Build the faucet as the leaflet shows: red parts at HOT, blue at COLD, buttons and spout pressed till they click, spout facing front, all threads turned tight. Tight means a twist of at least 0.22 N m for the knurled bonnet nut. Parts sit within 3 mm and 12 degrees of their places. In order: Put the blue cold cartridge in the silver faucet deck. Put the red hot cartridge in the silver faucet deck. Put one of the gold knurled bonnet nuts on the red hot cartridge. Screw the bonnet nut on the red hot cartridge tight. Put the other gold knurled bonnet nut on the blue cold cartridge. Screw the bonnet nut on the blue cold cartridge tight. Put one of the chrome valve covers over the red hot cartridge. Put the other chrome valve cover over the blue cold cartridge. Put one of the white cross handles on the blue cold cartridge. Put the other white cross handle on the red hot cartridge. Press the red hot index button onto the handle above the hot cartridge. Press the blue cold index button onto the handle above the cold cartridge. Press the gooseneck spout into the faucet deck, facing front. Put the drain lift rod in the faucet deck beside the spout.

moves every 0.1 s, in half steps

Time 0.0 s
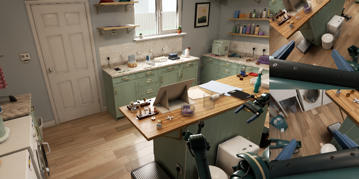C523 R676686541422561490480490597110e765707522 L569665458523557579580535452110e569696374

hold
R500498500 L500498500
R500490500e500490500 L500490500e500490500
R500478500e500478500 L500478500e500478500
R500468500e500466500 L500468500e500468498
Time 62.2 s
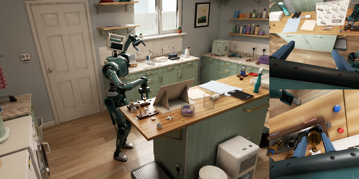C523 R513719705500600500594500533043e458664654 L517611865558557442419535454110e444643906

R500500500502390500500
R500500500502390500500
R500500498500392500500e504482496
R500500500500392500500
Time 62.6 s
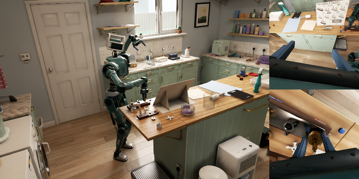C523 R513719705500600500541500591043e459661653 L517611865558557442419535454110e444643906

R500500500502392500500
R500500500502392500500
R500500498500398500500
R500500500500436500500
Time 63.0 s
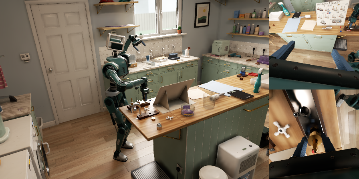C523 R513719705500600500459500591043e459658653 L517611865558557442419535454110e444643906

R500500500500476500500
hold
R500500500500500500460
R500500500500502500460
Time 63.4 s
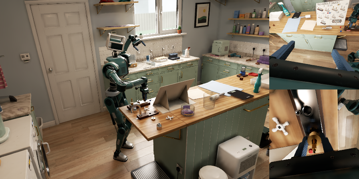C523 R513719706500600500454500589037e459658653 L517611865558557442419535454110e444643906

R502500498500502500463
hold
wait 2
R502500496498546500500
R502500496498590500500
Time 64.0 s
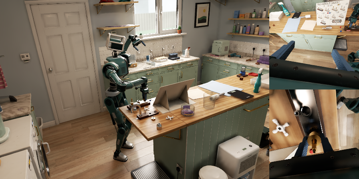C523 R513719706500600500458500591036e459659653 L517611865558557442419535454110e444643906

R502500496498608500500
R502500496498610500500
R502500496498612500500
R502500496496612500500
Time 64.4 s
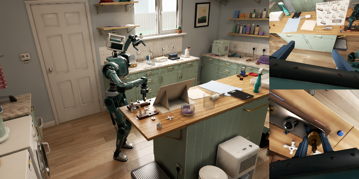C523 R513719706500600501534499594036e459661653 L517611865558557442419535454110e444643906

R503500494496610500500
R503500494498610500500e500504502
R503500494498612502500
R503500494498612502500
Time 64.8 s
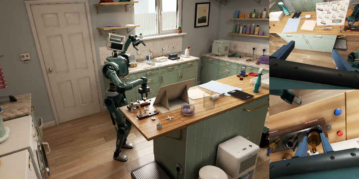C523 R513719706500600501595499531036e458663654 L517611865558557442419535454110e444643906

R501500494498612502500
R501500494498610502500
R501500494498610502500
R501500494498612502500
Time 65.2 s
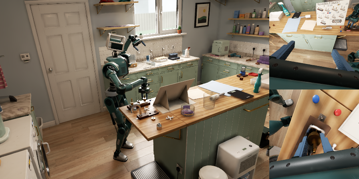C523 R513719706501600501593500462036e458666654 L517611865558557442419535454110e444643906

R500500496498612502500
R500500496498610502500
R498500496498610502500
R498500496498610502500
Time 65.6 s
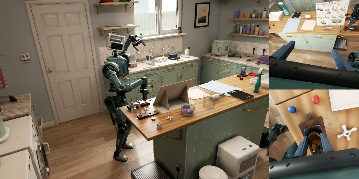C523 R513719706500600500536500407036e457669655 L517611865558557442419535454110e444643906

R498500496498610502500
R498500498498610500500
R500500498498612500500
R500500498498610502500
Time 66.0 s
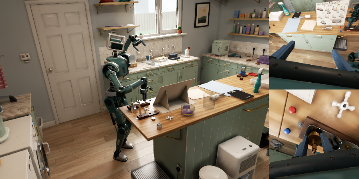C523 R513719706500600500448501414036e456673657 L517611865558557442419535454110e444643906

R500500498498610502500
R500500500498608502500e499512506
R500500500498608502500
R500500500500608500500
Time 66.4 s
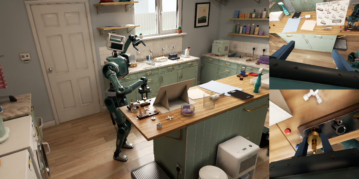C523 R513719705500600500402500478036e455676658 L517611865558557442419535454110e443643906

R502500500500610500500
R502498500500602502500
R502498500500564500500
R502498500500524500500
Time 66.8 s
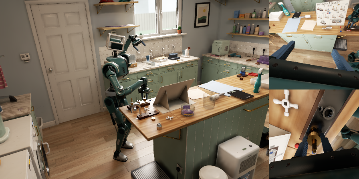C523 R513719705500600500410500544036e455680660 L516611865558557442419535454110e443643906

hold
hold
R504498500500498500510
R504498500500498500507
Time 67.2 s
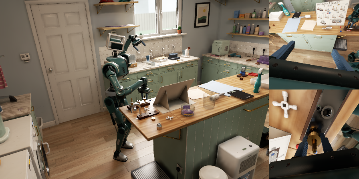C523 R513719705500600500411500546036e455680660 L517611865558557442419535454110e443643906

hold
hold
R498502500500492500500
R498502500500456500500
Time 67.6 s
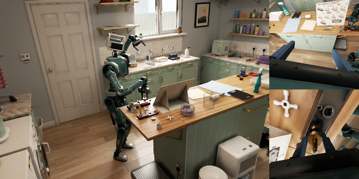C523 R513719705500600500410500544043e455680660 L517611865558557442419535454110e443643906

R500500500500414500500
R500500500502394500500
R500500500502392500500
R498500500500392500500
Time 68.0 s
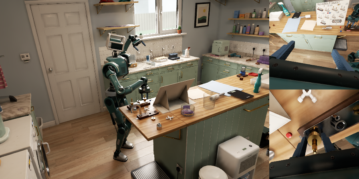C523 R513719705500600500403500475043e456676658 L517611865558557442419535454110e443643906

R500500500500392500500
R500500500500392500500
R500500500500392500500
R500500500502392500500
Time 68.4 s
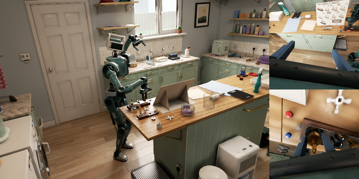C523 R513719706500600500451500413043e457672657 L517611865558557442419535454110e443643906

R500500498502392500500
R500500498500392500500
R500500500500392500500
R500500500500392500500
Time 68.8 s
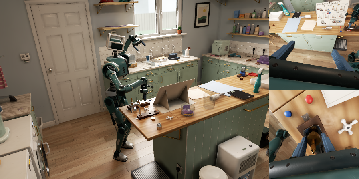C523 R513719705500600500519500402043e457669656 L517611865558557442419535454110e443643906

R498500500502392500500
R500498500502392500500
R500500500500392500500
R500500500500390500500
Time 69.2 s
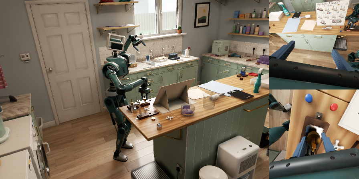C523 R513719705500600500584500446043e458666655 L517611865558557442419535454110e443643906

R500500500502390500500
R500500500502392500500
R500500500500392500500
R500500500500392500500
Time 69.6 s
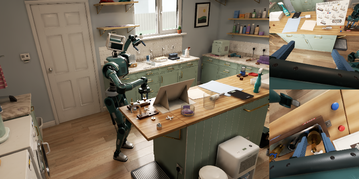C523 R513719705500600500594500534043e458664654 L517611865558557442419535454110e443643906

R500500500502392500500
R500500500502392500500
R500500500500392500500e504482496
R500500500500392500500
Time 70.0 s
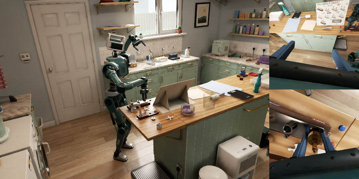C523 R513719705500600500541500591043e459661653 L517611865558557442419535454110e443643906

R500500500500392500500
R500500500500392500500
R500498500500398500500
R498500500500436500500
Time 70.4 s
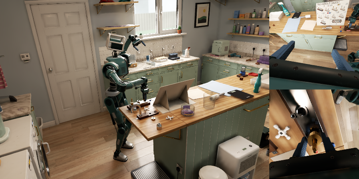C523 R513719706500600500473500596043e460658653 L517611865558557442419535454110e443643906

R500500498500476500500
hold
R500500500500500500460
R500500500500502500460
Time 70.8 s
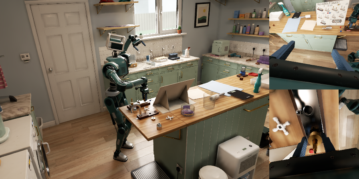C523 R513719705500600500454500589041e459658653 L517611865558557442419535454110e443643906

R500500500500502500460
hold
hold
hold
R502500496500546500500
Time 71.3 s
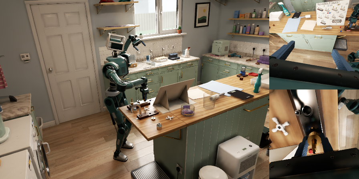C523 R513719706500600500455500589036e459658653 L517611865558557442419535454110e443643906

R502500496500590500500
R502500496498608500500
R502500496498610500500
R502500496498610500500
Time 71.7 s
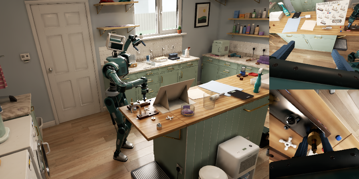C523 R513719706500600500514500599036e459660653 L517611865558557442419535454110e443643906

R502500496498610502500
R502500496498612502500
R503500494498612500500
R503500494498610500500e498504500
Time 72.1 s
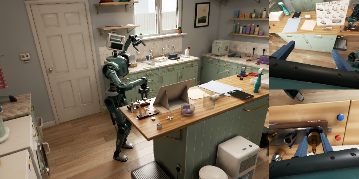C523 R513719706500600501582499558036e458663654 L517611865558557442419535454110e443643906

R503500494498610502500
R501500494498612502500
R501500494498612502500
R501500494498610502500
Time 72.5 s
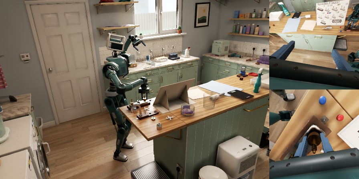C523 R513719706501600501598499481036e458665654 L517611865558557442419535454110e444643906

R501500494498610502500
R500500496498612504500
R500500496498612504500
R498500496498610502500
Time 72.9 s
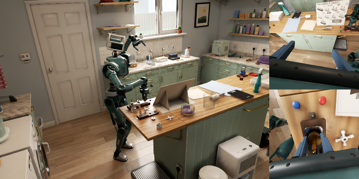C523 R513719706500600500545500411036e457668655 L517611865558557442419535454110e444643906

R498500496500610500500
R498500496498610500500
R500500498498610500500
R500500498498610500500
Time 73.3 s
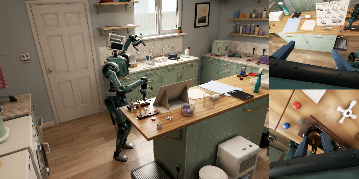C523 R513719706500600500467500406036e456672656 L517611865558557442419535454110e444643906

R500500498498610502500
R500500498498608502500
R500500500498608502500
R500500500498608502500e499512506
